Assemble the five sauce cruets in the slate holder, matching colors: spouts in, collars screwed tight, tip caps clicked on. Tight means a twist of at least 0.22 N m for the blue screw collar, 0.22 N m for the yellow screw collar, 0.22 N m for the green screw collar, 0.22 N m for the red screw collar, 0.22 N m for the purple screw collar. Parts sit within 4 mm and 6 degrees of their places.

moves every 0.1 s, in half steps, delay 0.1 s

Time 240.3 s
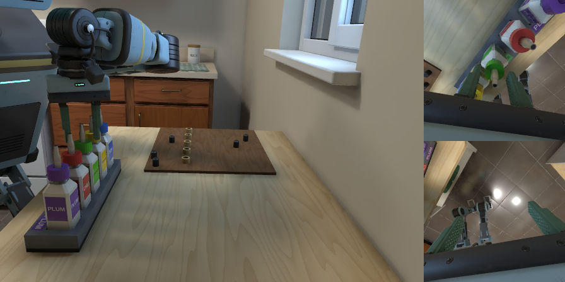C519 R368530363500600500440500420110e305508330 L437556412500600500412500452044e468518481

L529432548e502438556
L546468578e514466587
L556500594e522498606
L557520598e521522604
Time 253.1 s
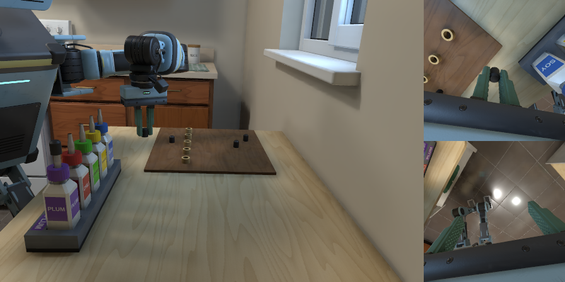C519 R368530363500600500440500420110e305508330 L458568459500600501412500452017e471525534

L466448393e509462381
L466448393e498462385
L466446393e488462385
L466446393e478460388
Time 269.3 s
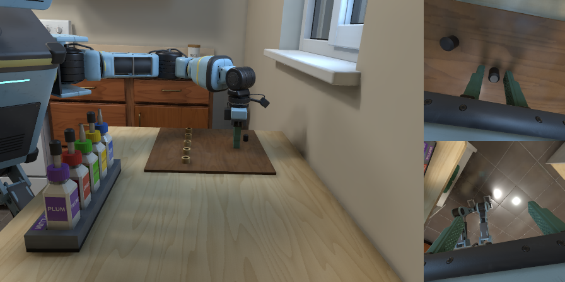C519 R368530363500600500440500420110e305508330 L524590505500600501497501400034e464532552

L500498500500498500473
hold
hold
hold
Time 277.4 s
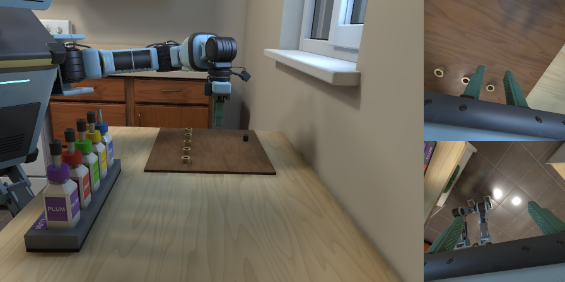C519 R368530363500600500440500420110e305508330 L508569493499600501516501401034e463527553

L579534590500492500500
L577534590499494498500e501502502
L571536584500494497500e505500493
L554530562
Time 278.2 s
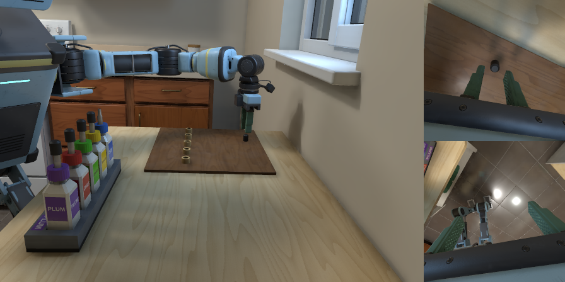C519 R368530363500600500440500420110e305508330 L533582523499600501523501403034e463530553

hold
hold
L502512499
L503526500
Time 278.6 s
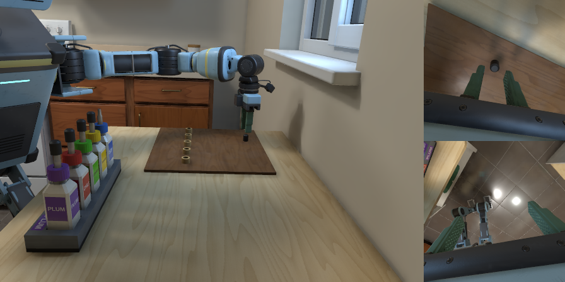C519 R368530363500600500440500420110e305508330 L533582522500600501523501403034e463530553

L503536500
L500538500
L500526500
L500510500
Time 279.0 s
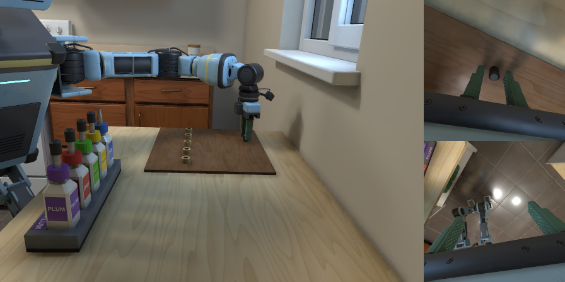C519 R368530363500600500440500420110e305508330 L534589522500600501523501403034e463532553

hold
L500498500500500500473
hold
L500500500
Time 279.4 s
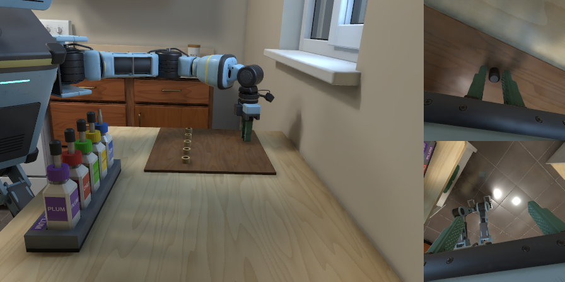C519 R368530363500600500440500420110e305508330 L534590523500600501523501403027e463532553

hold
hold
hold
L497480497
L491458492
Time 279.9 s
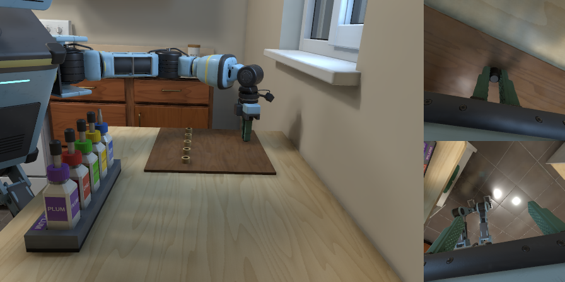C519 R368530363500600500440500420110e305508330 L534590523500600501523501403017e463532553

L470442476
L446438456
L426444442
L416456432
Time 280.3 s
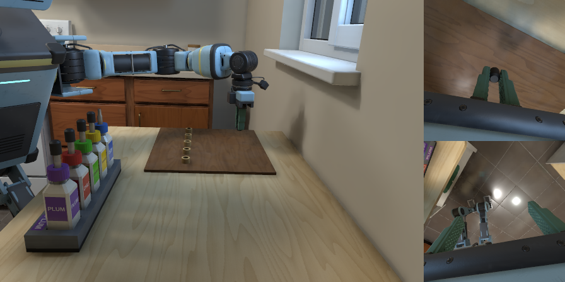C519 R368530363500600500440500420110e305508330 L525577516501600501523501403017e461530556

L412462428e490488513
L412462428e497486505
L409462427e502490499
Re500504500 L409464427e505490491
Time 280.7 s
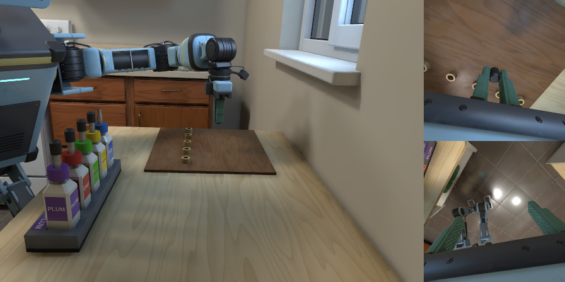C519 R368530363500600500440500420110e305508330 L509569503501600501523501403017e459527560

L411462426
L411462426
L409464427
L409464427
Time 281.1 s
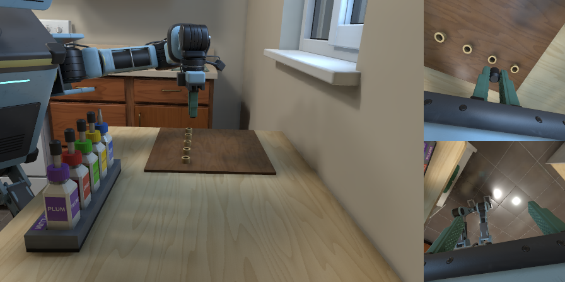C519 R368530363500600500440500420110e305508330 L487560485501600501523501403017e461525556

L409462427e523468453
L409462427
L408462426
L409462424498500504500
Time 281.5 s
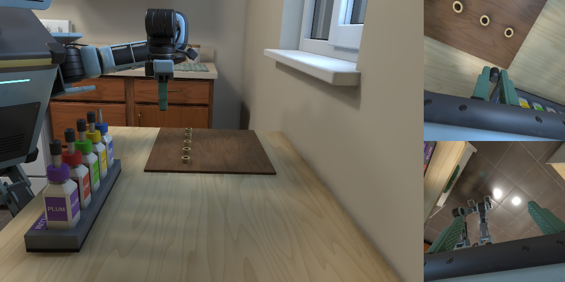C519 R368530363500600500440500420110e305508330 L467552470501600501523501403017e466519545

L411462426
L409462427e513454412
L412464430e504448411
L418468435e498452413
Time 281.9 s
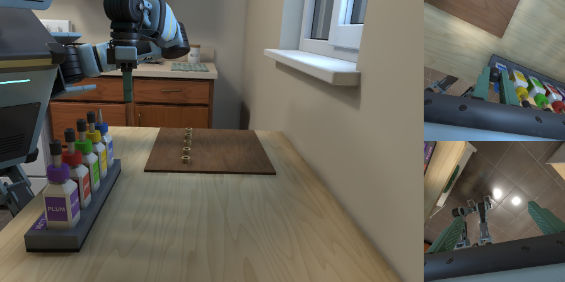C519 R368530363500600500440500420110e305508330 L448544455500600501523501403017e470511527

L437482448
L456496466
L479502484
hold
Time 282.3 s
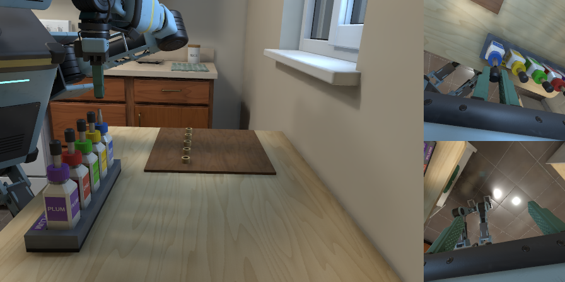C519 R368530363500600500440500420110e305508330 L436541445500600501523501403017e470503512

L500500500
hold
L500502500
L502514499
L504528499
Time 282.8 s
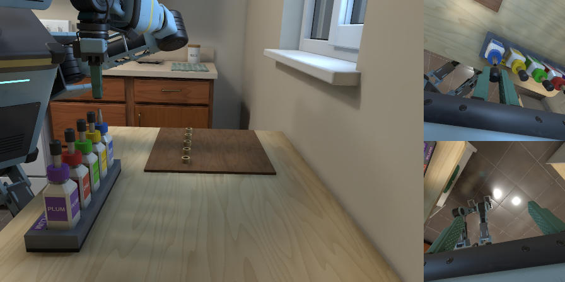C519 R368530363500600500440500420110e305508330 L435541445499600501523501403017e470503511

L503536500
L500536500
L500530500
L500526500
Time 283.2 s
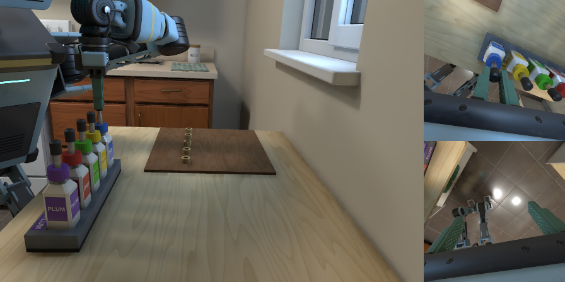C519 R368530363500600500440500420110e305508330 L436548445499600501523501403017e471507511

L500524500e501506502
L500522500e501502504
Le501506502
hold
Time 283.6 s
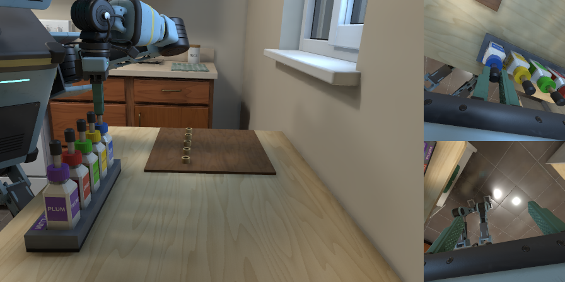C519 R367530363500600500440500420110e305508330 L436551445500600500523500403017e471508512

L501520502
hold
L500518500
L500506500
L501496502
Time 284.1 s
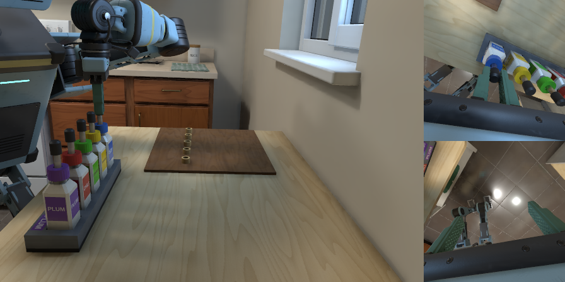C519 R367530363500600500440500420110e305508330 L436551445500600500523500403017e471508512

L500492500
hold
L500496500
hold
